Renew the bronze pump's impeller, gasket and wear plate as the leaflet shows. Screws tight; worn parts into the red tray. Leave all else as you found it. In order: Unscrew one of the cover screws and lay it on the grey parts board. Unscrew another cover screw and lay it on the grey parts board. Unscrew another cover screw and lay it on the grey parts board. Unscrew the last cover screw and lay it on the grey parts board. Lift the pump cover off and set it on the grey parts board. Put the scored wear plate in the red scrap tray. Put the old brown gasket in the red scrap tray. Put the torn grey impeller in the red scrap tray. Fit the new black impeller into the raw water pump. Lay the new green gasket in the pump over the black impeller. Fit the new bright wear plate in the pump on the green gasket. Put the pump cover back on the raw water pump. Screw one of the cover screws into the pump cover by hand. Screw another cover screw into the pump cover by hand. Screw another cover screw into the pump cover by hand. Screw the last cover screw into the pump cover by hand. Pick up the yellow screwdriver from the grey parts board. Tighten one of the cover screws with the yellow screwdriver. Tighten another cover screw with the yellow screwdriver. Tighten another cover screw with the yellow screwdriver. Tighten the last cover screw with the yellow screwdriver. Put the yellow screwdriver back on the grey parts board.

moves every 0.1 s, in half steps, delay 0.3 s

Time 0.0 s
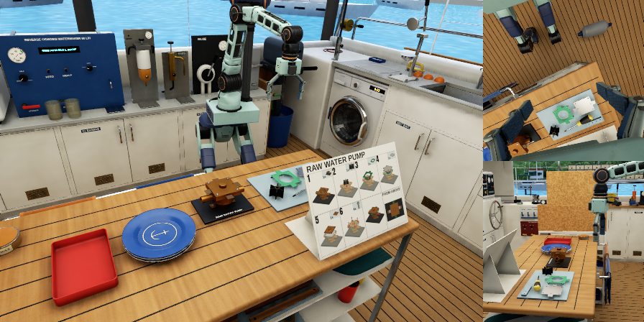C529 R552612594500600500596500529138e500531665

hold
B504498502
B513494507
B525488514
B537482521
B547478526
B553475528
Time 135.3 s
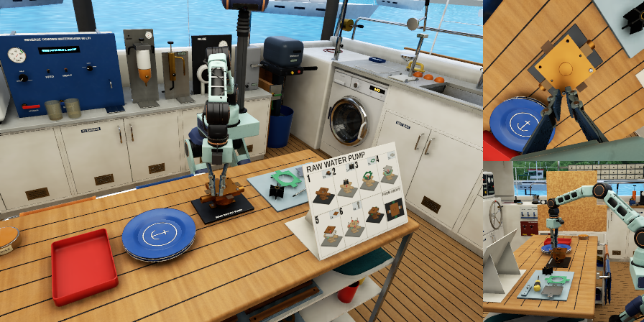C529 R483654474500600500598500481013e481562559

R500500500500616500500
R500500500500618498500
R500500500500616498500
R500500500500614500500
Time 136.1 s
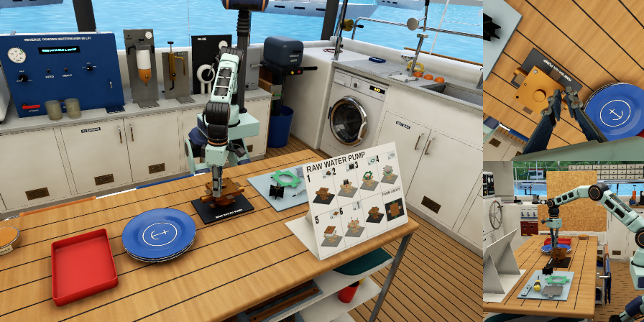C529 R483654474500600500464500407013e492563559

R500500500500616500500
R500502500500612500500
R500502500500590500500
R500500500500548500500e516506499
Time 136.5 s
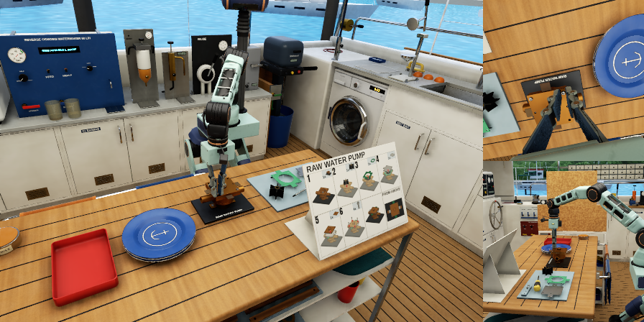C529 R484654474500600500405500468013e497564558

hold
R500500500
hold
hold
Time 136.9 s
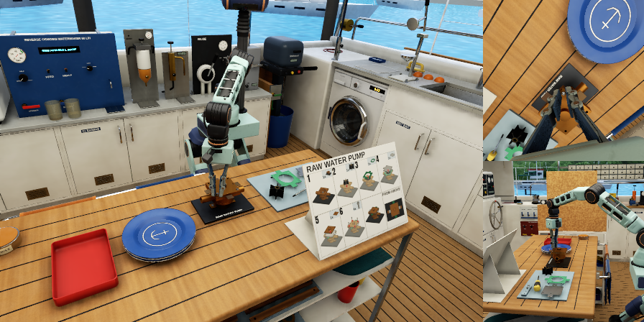C529 R484654473499600500401500510013e500565558

R500500500500500500487
hold
hold
hold
hold
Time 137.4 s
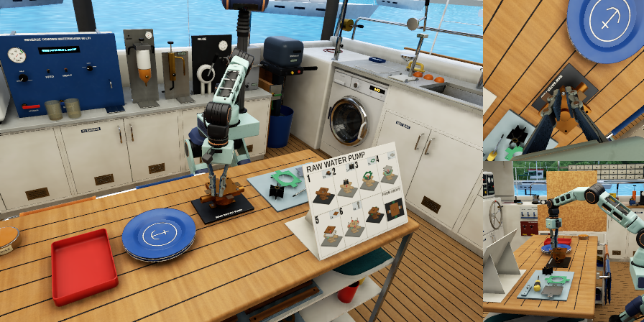C529 R484654474499600500400500510009e500565558

hold
R500500500500452500500
R500500500500402500500
R500500500500382500500
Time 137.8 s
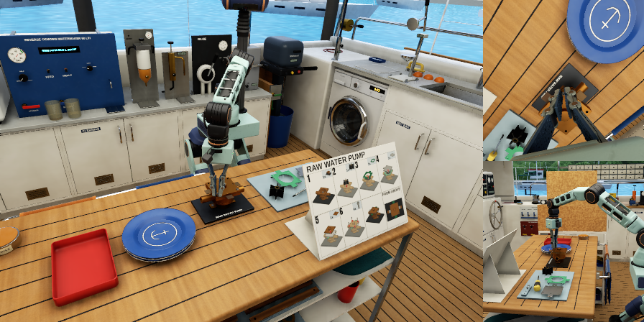C529 R484654474499600500400500510008e500565558

R500498500500382500500
R500498500500384500500
R500498500500384500500
R500498500500384500500
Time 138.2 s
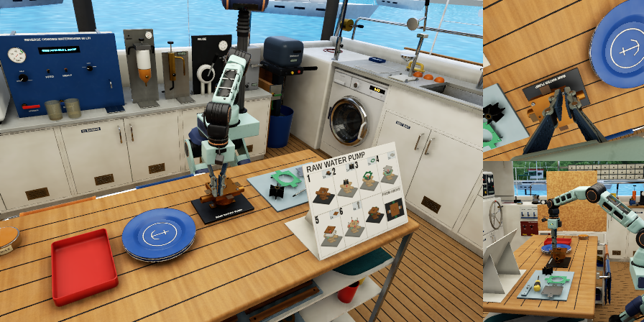C529 R484654474499600500417499444008e495564559

R500498500500382500500
R500498500500382500500
R500498500500384500500
R500498500500384500500
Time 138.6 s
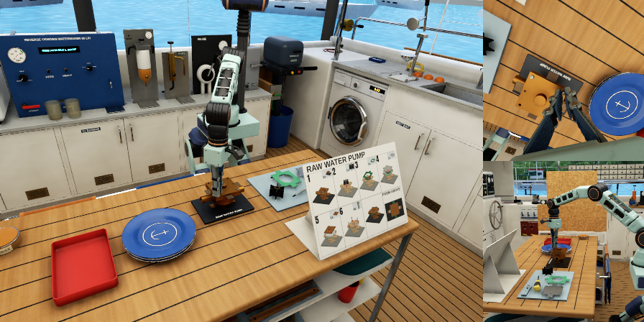C529 R484654473500600500489500401008e490563559

R500498500500384500500
R500498502500382500500
R500498502500382500500
R498498502500382502500
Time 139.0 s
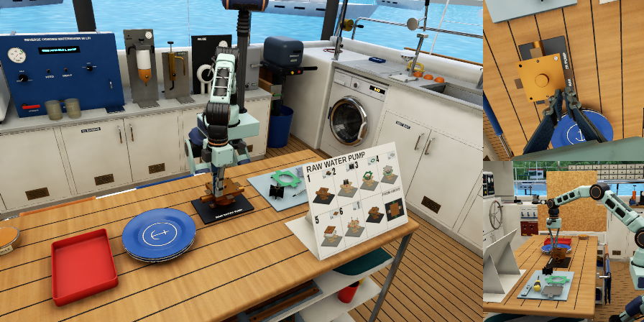C529 R484654473500600500569500428008e485562559

R498498502500384502500
R498496500500382500500
R498496500500382500500e468506498
R498496500500382500500
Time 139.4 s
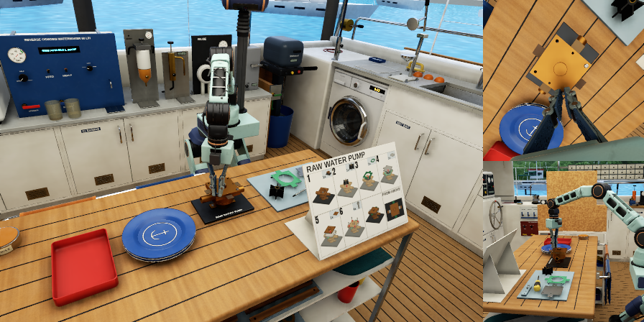C529 R484654473500600500600500507008e481562559

R498496500500382500500
R498496500500382502500
R498496500498386502500
R498496500498384500500
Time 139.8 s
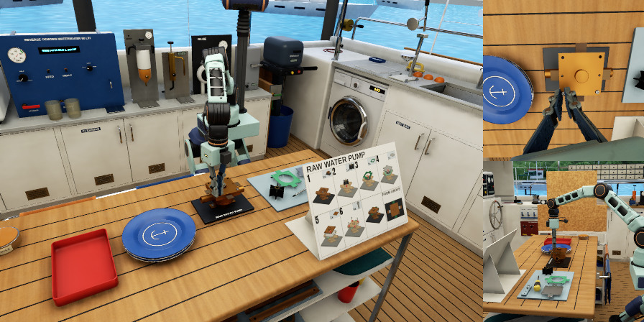C529 R484654473500600500557500582008e475564558

R498496500500384500500
R498496500500382500500
R498496500500384500500
R498500500500382500500
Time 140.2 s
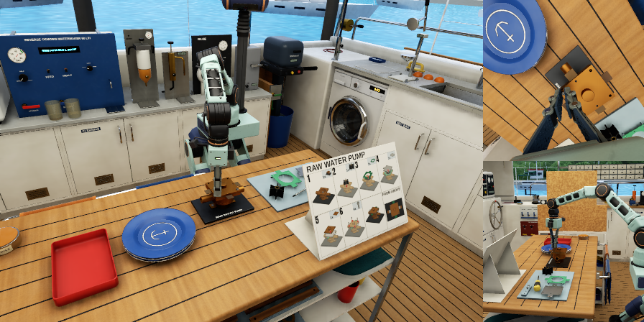C529 R484654474500600500474500597008e470565558

R500502500500382502500e472514498
R500502500498382500500
R500502500500392500500
R498498500500432500500e480514497
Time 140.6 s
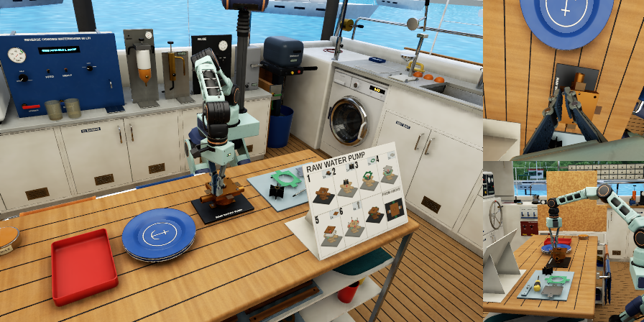C529 R483653474500600500409500542008e465568558

R500496500500474500500
hold
hold
hold
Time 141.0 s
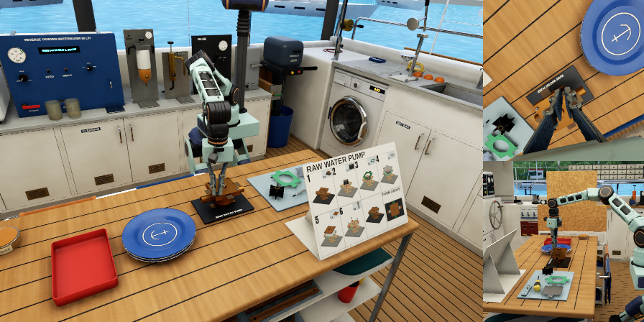C529 R484653474500600500402500480008e461570558

R500490500
R500476500
R504462502500502500500
R516458507500506500500
